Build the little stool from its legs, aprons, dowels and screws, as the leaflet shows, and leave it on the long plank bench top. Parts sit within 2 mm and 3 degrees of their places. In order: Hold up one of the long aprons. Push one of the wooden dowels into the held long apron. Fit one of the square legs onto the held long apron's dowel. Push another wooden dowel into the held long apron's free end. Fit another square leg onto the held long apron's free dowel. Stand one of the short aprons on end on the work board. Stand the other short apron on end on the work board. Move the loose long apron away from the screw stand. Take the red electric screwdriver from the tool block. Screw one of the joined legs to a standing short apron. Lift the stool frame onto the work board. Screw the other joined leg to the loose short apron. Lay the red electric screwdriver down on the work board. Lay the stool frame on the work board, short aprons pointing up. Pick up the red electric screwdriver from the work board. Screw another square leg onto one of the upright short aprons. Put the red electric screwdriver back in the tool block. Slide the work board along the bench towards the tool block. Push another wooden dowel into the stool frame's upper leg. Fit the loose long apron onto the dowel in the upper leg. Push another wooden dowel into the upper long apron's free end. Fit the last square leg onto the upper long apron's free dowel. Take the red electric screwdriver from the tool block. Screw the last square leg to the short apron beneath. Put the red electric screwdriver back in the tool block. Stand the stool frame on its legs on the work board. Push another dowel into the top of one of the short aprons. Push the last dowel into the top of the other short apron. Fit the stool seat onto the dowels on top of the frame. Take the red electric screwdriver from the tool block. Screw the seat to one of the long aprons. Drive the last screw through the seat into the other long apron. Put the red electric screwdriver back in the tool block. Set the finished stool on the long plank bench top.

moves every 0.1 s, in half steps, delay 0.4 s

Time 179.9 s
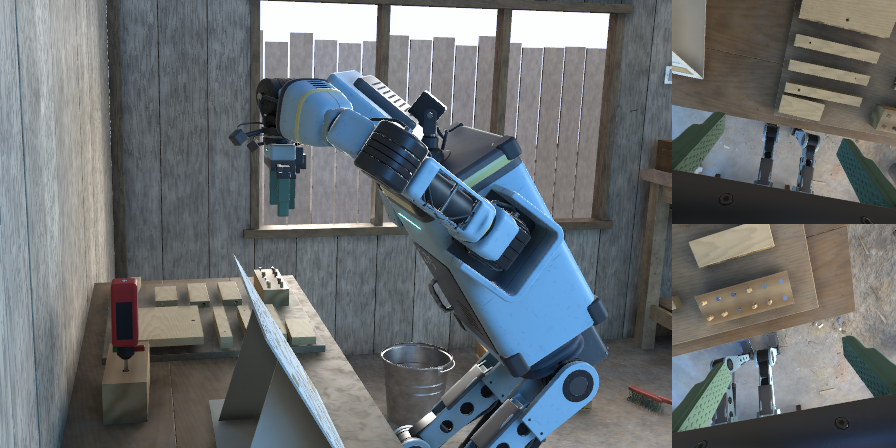C513 R474603750500600500480500598110e519546812 L476588644500600501480499598110e527553588

hold
R500494500 L500494500e490510499
R500480500e509474495 L500480500e479520497
R500464500e515454492 L502464500500500502500e474516499
R502452500500500502500e515446492 L502452500e474506505
R502446500e513444492 L502444500e477496511
R500450500e511448492 L500450500e483488512
R500458500e507452493 L500458502e491480509
R500462500e505454495 L500464500e499470506
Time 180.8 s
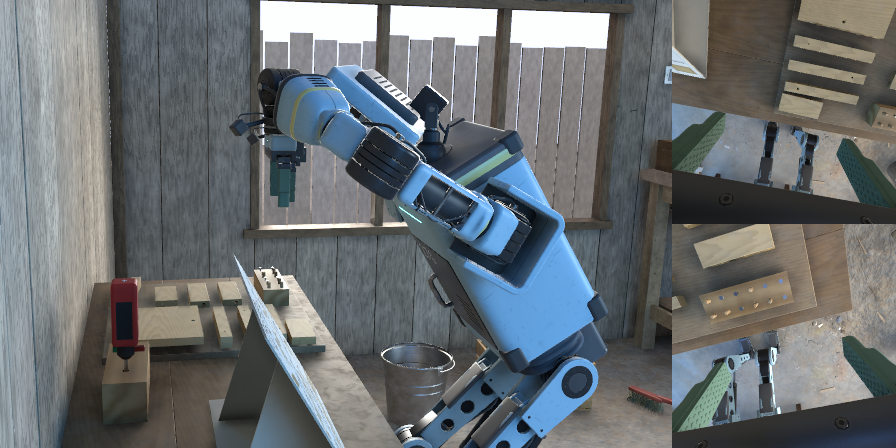C513 R474598750499600500480500598110e521541811 L476582644499600501480499598110e523556588

R500462500e505452495 L500462500e503462506
R500464500e505452495 L500464500e505462505
R498474500e501456494 L498474500e504466501
R498490500500500498500e497470494 L496492499500500498500e502482500
Re496490497
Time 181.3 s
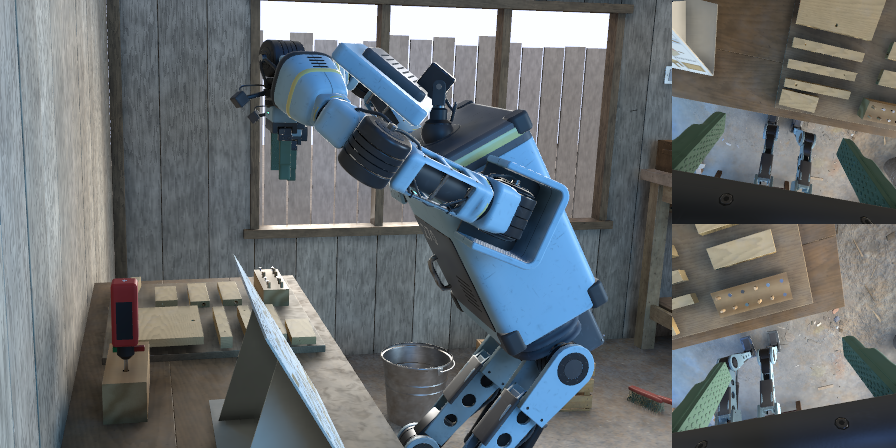C513 R474585750499600500480500598110e524527809 L476569644499600501480499598110e520551590

R500504500
R500498500
hold
hold
B504497501
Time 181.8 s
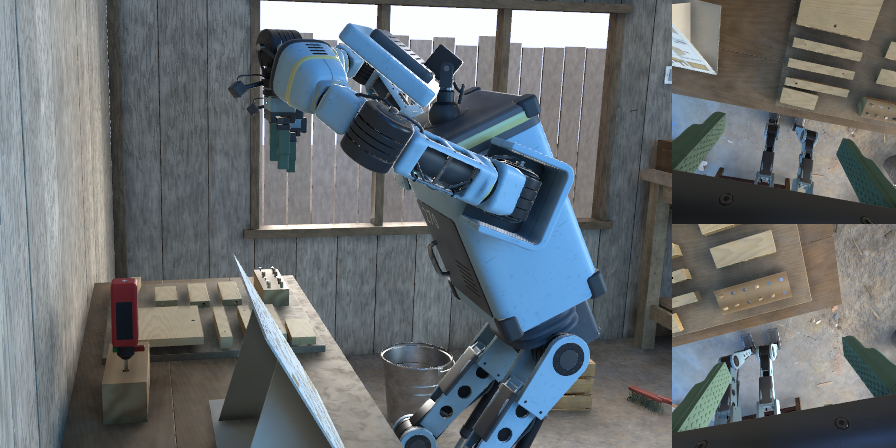C513 R474581750500600500480500598110e524518807 L476566644501600501480499598110e521545591

B511490502
B520481504
B528474506
B533471507
B533470507
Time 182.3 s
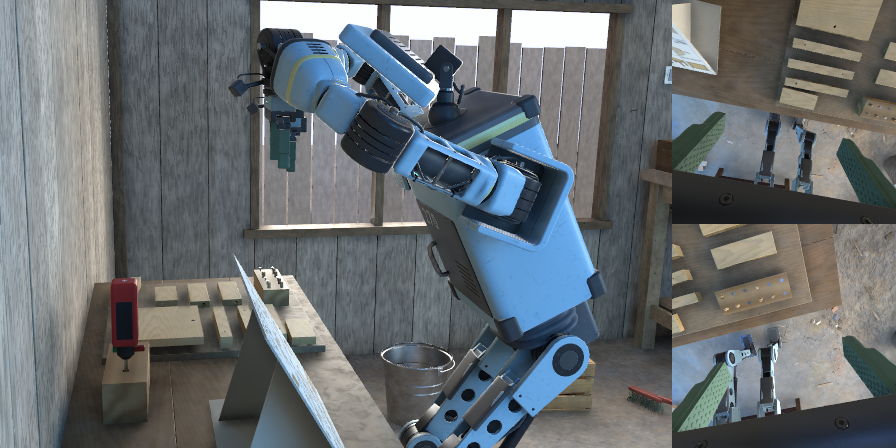C513 R473581750499600500480500598110e523518808 L476565644500600501480499598110e520545591

B530472507
B524478506
B516485504
B507493501
hold
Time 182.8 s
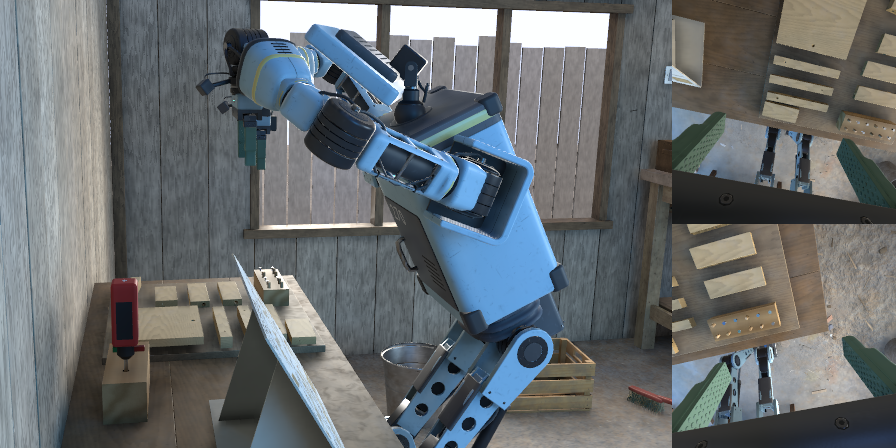C513 R453581758500600499478500597110e504518816 L458566652500600501478499597110e506545600

hold
hold
hold
L496502503
hold
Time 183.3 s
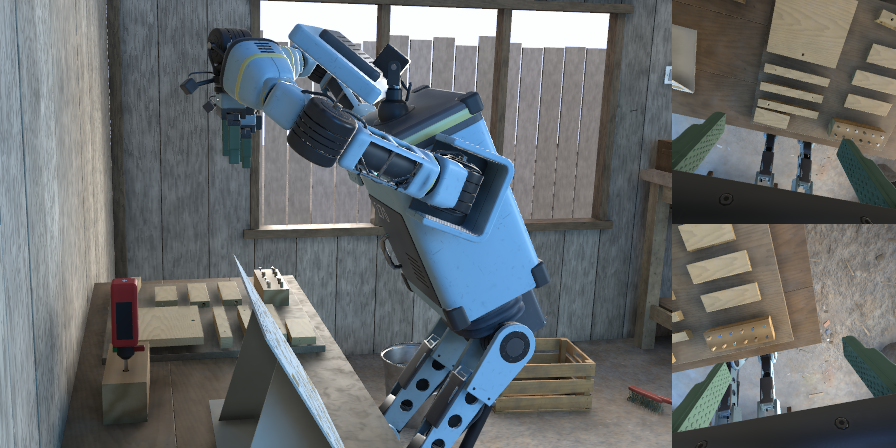C513 R446581761500600499477500597110e494518821 L452565655500600501477499597110e498545604

hold
hold
hold
R496502501498500502500
R492502501496502503500
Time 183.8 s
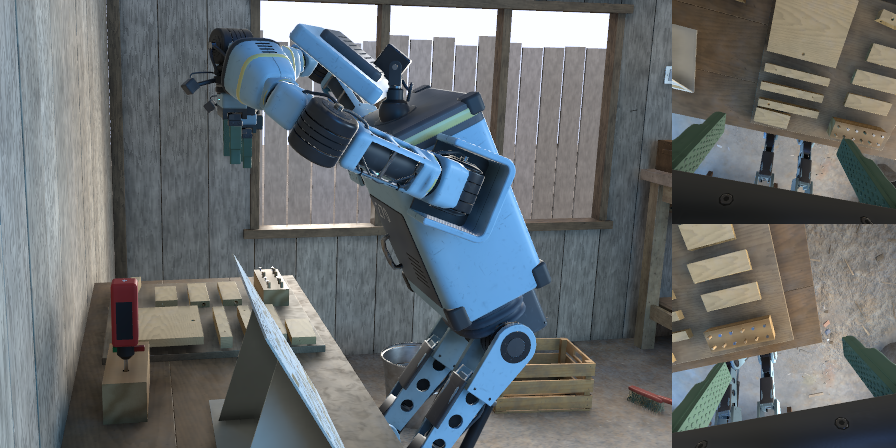C513 R446581761499600499477500597110e494518821 L452565655500600501477499597110e498545604

R490500503493504505500
R486500504491504507500
R482502504489504510500e510508517
R478504505485504510500e512508517
R474502503483504512500e513514522
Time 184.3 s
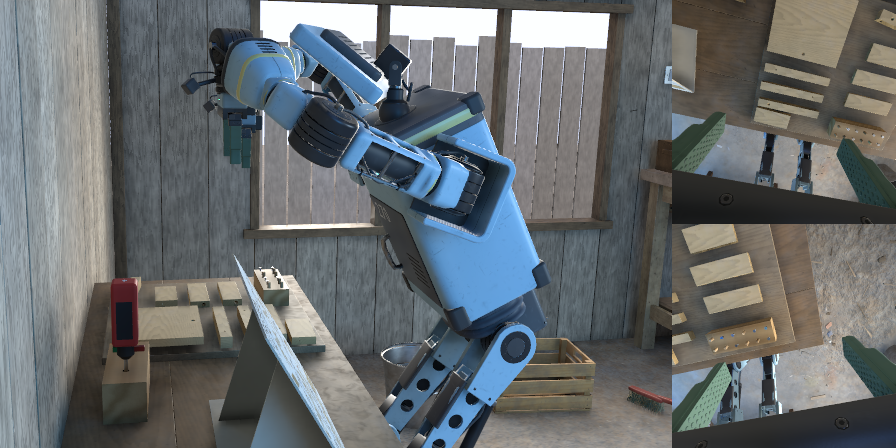C513 R445581761498600498478502597110e494519821 L452565655500600501477499597110e498545604

R471500506482506515500e514520526
R467500506480508517500e516522530
R465500507478508517500e516526532
R463498507476506519500e517530534
R460496505473506522500e519534536
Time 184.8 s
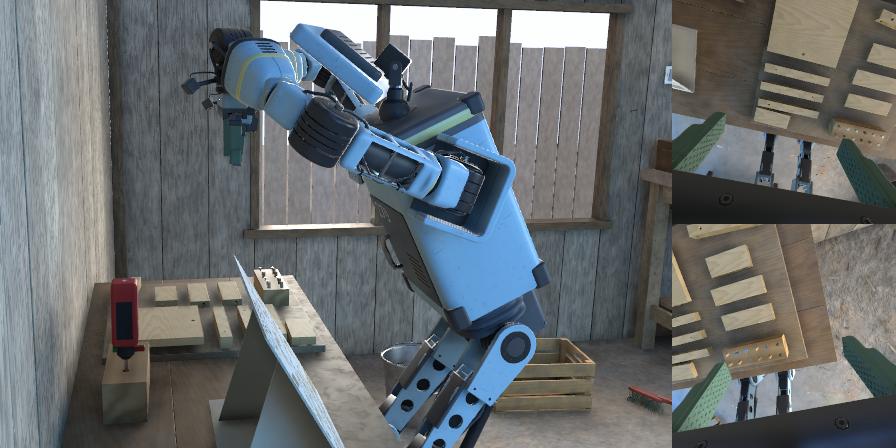C513 R439581762488598485481512597110e497522826 L452565655500600501477499597110e498545604

R458494506471508524500e521538538
R458492506469508524500e519544536
R458488506467508525500e517548536
R458486504467508527500e517554536
R458482504465506529500e515558534
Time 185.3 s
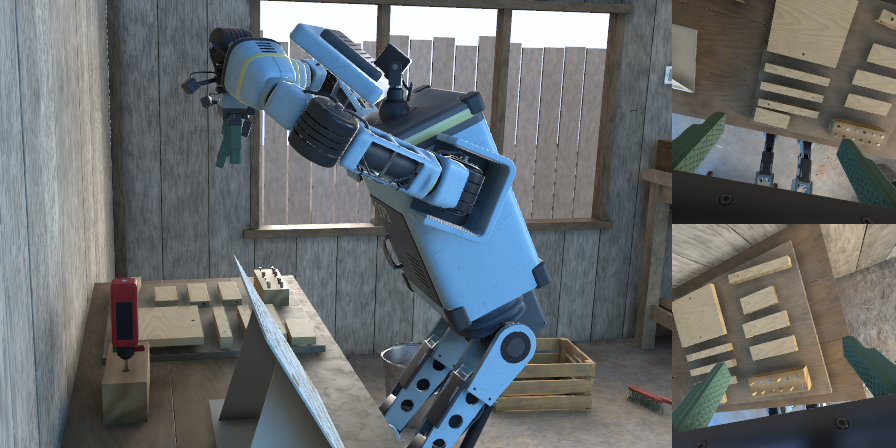C513 R428581764467587463484533593110e502531837 L452565655500600501477499597110e498545604

R462480501464506529500e514564532
R464474499460506532500e512568529
R469474494458504532500e507574525
R471468492458504534500e505574522
R476466489456504534500e500578516
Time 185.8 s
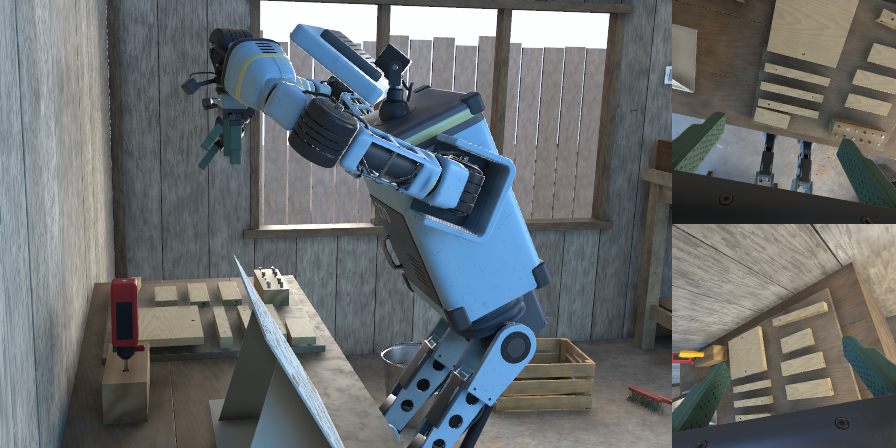C513 R418577766448564444479554581110e506543844 L452565655500600501477499597110e498545604

R484462486454502534500e495584511
R490456485454500536500e491584505
R494450487459500542500e486584498 Le500502498
R498444488466502551500e481580492
R505440489478504563500e474576483
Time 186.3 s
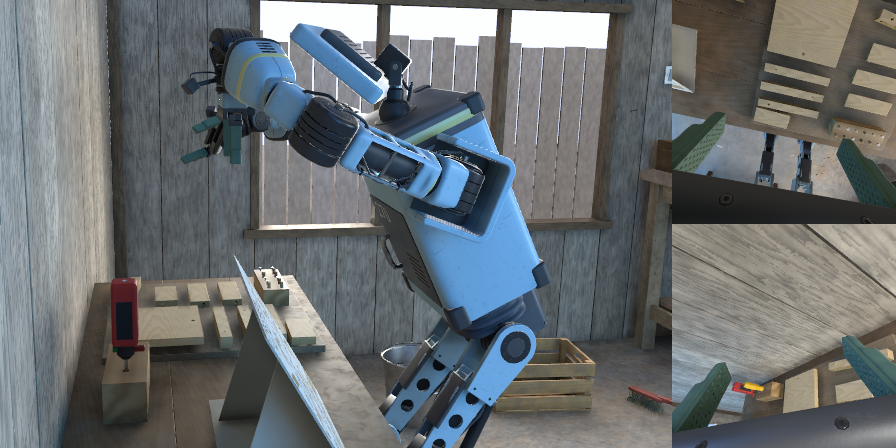C513 R410569764432520429462573557110e507562851 L452565655500600501477499597110e498545604

R509448491493508570500e473560481
R513456488506512572500e471546480
R514464484515514571500e471534482
R521470477519514570500e469526480
R528474470519514570500e469520480
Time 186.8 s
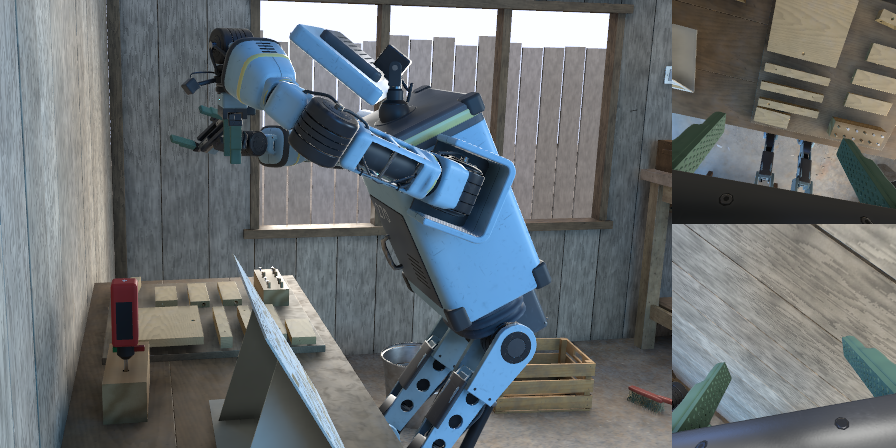C513 R410555760436467431429560538110e503584849 L452565656500600501477499597110e498545604

R535482461519512570500e467522476
R540488452519510570500e464518474
R547496445522508572500e464512474
R553504441522506572500e464508474
R556514436522502572500e462506473
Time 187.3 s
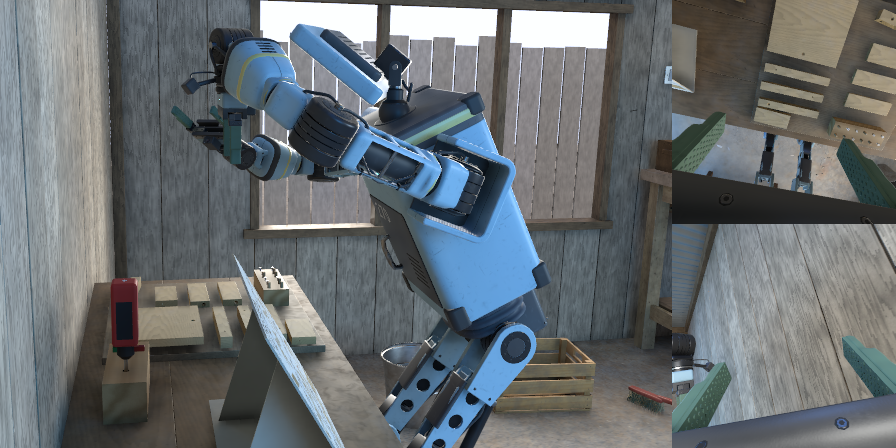C513 R416546753462440430416492553110e493594843 L452565655500600501477499597110e498545604

R558524434522500572500e460504469
R560536434522496574500e460498469
R558544436522494574500e462494469
R556554436522492572500e462490469
R552564439521490570500e462488469
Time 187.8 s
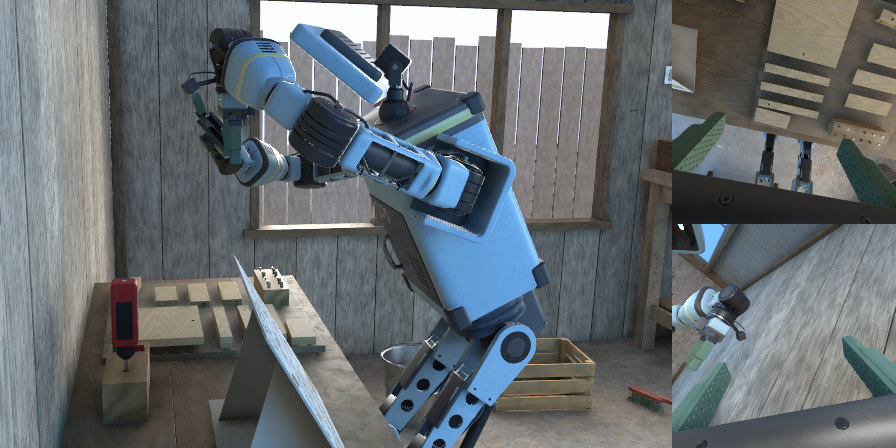C513 R429548738495441420440437550110e485596837 L452565655500600501477499597110e498545604

R547572445523486570500e464484469
R542576452525484569500e463480467
R535582459525484567500e465478466
R526588466525482565500e468476468
R515586476527480563500e470472470
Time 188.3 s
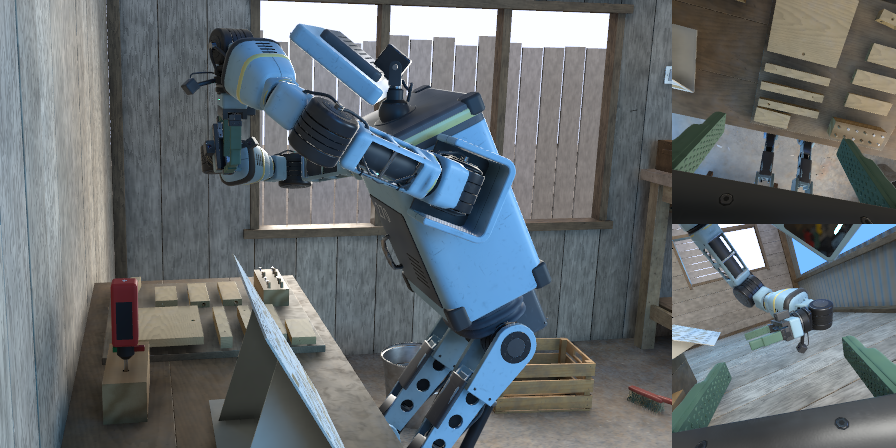C513 R444562721533468411493405531110e475595829 L452566655500600501477499597110e498545604

R506586485528478561500e472472469
R497584494528478559500e474470471
R490578501528478557500e476468471
R481574507529478553500e478468473
R474566514529478551500e480468472
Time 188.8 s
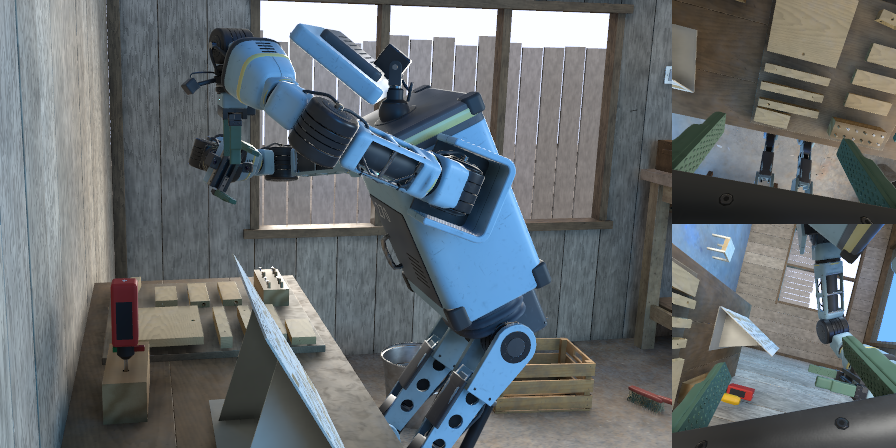C513 R451586711554522419552415512110e465588818 L452565655500600501477499597110e498545604

R468560518530478546500e482468474
R463552523530480544500e484468474
R459544526530480540500e487470476
R455534528529482538500e489470479
R456528530529484535500e489470477
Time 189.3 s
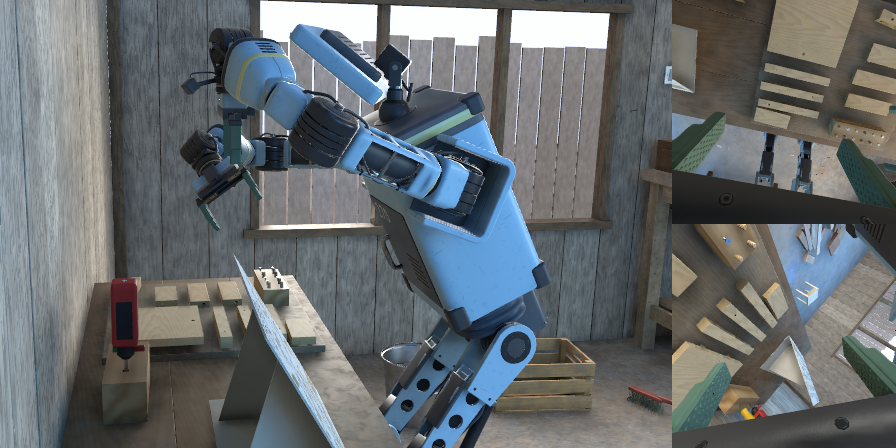C513 R446604713549563439582444508110e460582812 L452565655500600501477499597110e498545604

R454520530527486533500e491472481
R456514530524486531500e494476485
R460510530524488527500e494476483
R461504527523490523500
R463500525521490521500
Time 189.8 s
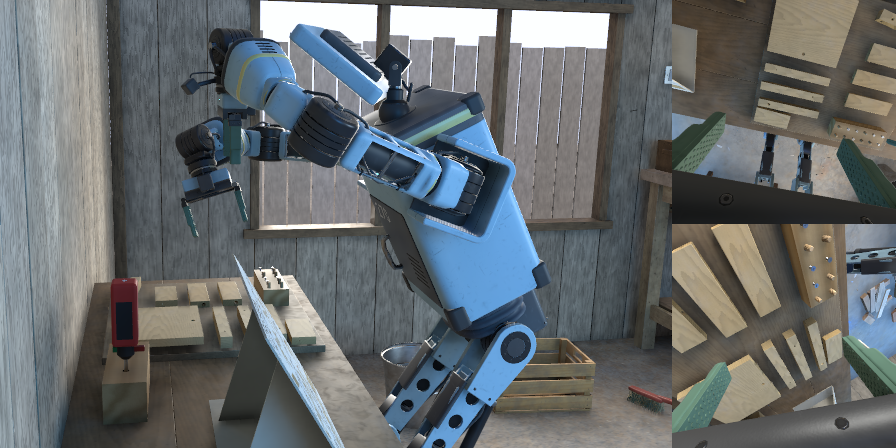C513 R435614720529590467596473511110e456574806 L452565655500600501477499597110e498545604

R467498523518492518500
R472496520516494516500
R478496517514494512500
R482496515511496511500
R485496510509498507500
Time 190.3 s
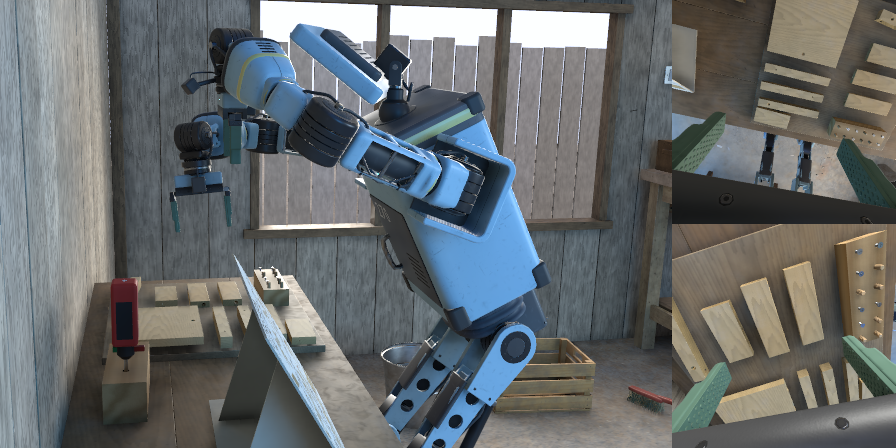C513 R424615728509599490598493519110e455567802 L452565655500600501477499597110e498545604

R491496505505498505500
R496498503
R498500502
hold
hold
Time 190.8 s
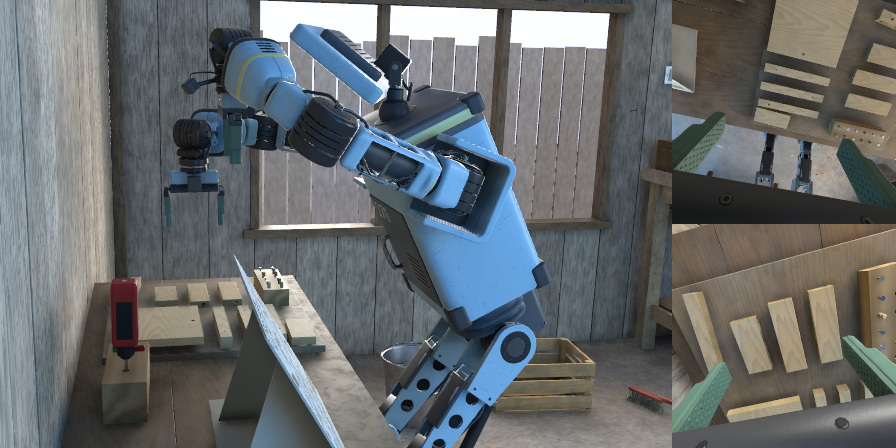C513 R419614731500600500598500522110e455565800 L452565655500600501477499597110e498545604

hold
R502530500500500500460 L484510498497512510460e505496495
R502564500502500500460 L467522494495524521460e513492488
R502592500502500500460 L451532492494534529460e521490479
R502602498500500500469 L440538492493542535460e517504476
R502596500 L436540490487546540460e511520474
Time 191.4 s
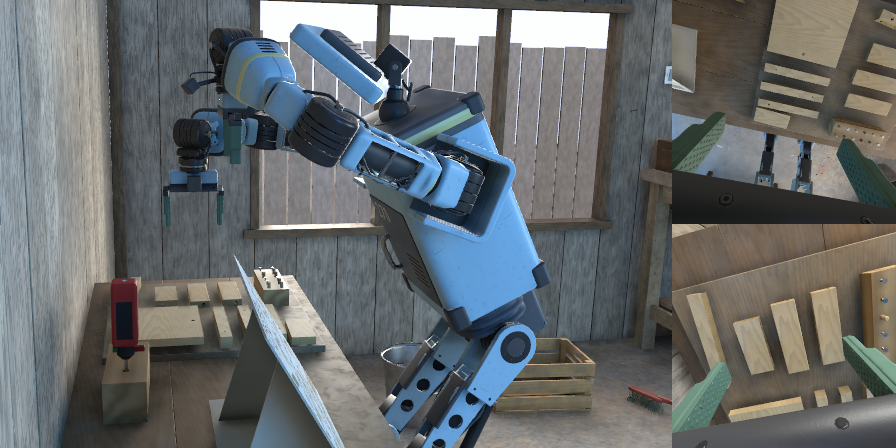C513 R419614732500600500598500522110e455564800 L452565655500600501477499597110e498545604

R500572500 L434542491485544540500e507530475
R500538500 L436538490483544541500e505542473
R500514500 L438538490479542541500
L452538488475540542500
L470538484471538542500
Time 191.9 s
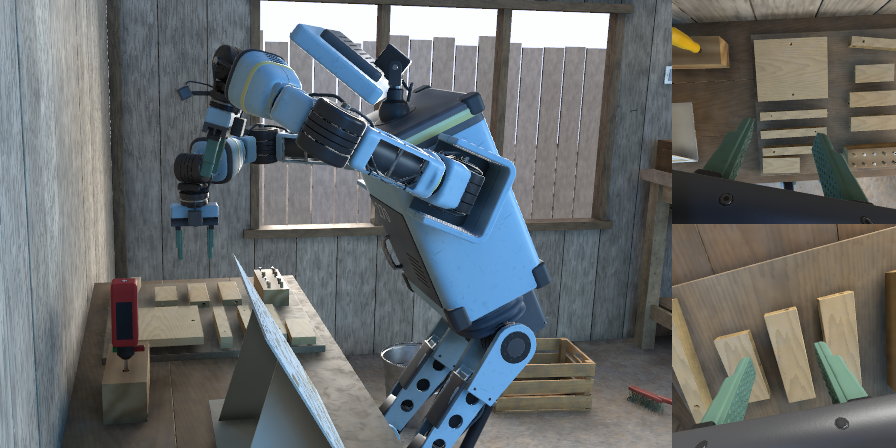C513 R419637732500600501598500522059e454575800 L439574654473596498509505600051e502545599

L491534477467536541500
L508532473465534541500
L524532471463530541500
L536534467463528539500
L540530466459526540500
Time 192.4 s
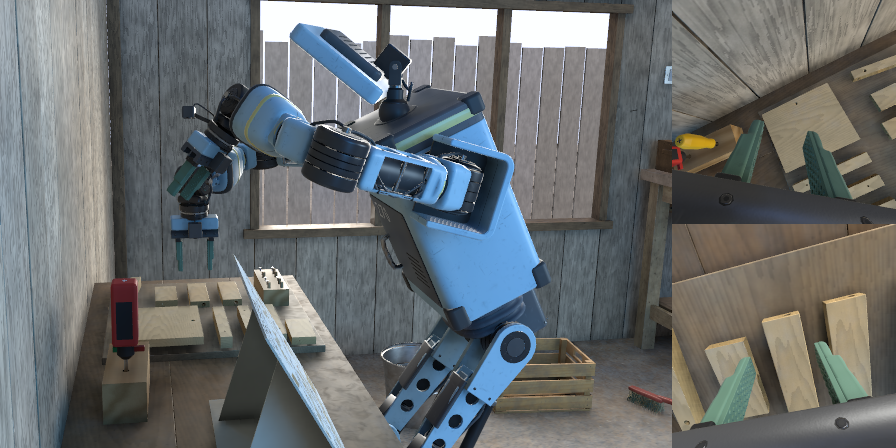C513 R419642732500600501598500522059e454577799 L424585650435576496539538584040e507558589

L542530466457522540500e563538457
L544528466457518540500
L544526468455514538500
L544526468455512538500
L542526468457510538500
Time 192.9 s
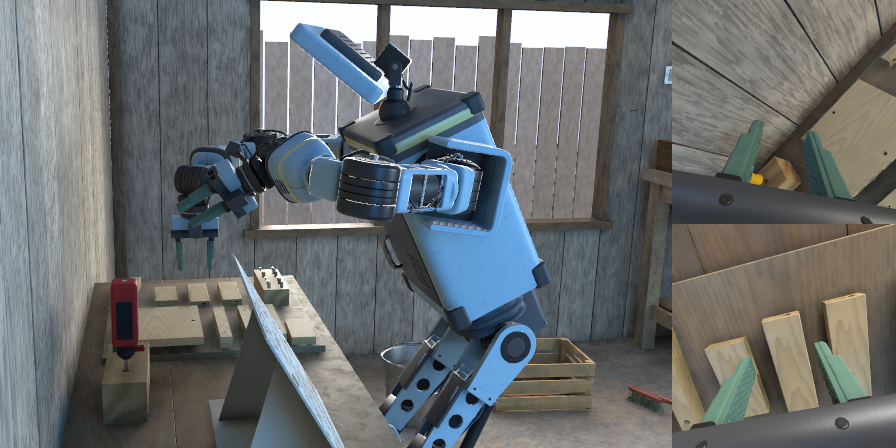C513 R419642732500600501598500522059e454577799 L431593642413548495538575555040e519566578

L537522473462508533500
L528516482471506526500
R500500500 L515508492484504514500
hold
hold
